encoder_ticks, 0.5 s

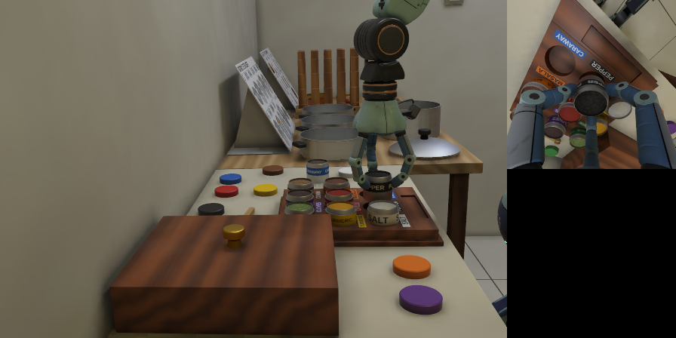R joints -21 6 133 -7 31 -78, 292 123 83, 0 1 -100, -26 96 1, 47, tips 0 -32 145, 26 15 145, -27 16 145. Torso joints 193. Base. Camera 299 1046 367, 23 -93 -27, -97 -23 -6
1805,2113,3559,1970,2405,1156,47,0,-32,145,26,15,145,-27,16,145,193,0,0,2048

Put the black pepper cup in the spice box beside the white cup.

1805,2157,3571,1958,2350,1170,32,0,-14,138,3,1,134,-4,1,134,193,0,0,2048
